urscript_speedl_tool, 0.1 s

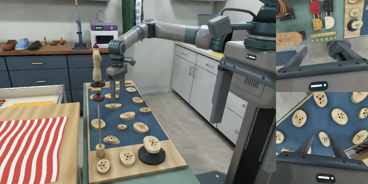R -96 431 925, 0 100 0, -45 0 -89, 74. L 197 212 290, 0 100 0, -27 0 96, 128. Base. Camera 509, 1 40 92, 100 -3 0

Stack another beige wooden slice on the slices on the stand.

speedl(in_tool([-0.184, -0.180, 0.034, 0.03, 0.06, -0.37]), a=5) # right
rq_move(107) # right
speedl(in_tool([0.000, 0.004, -0.001, 0.00, 0.00, 0.00]), a=5) # left
rq_move(0) # left
set_base([0.000, 0.000, 0.00])
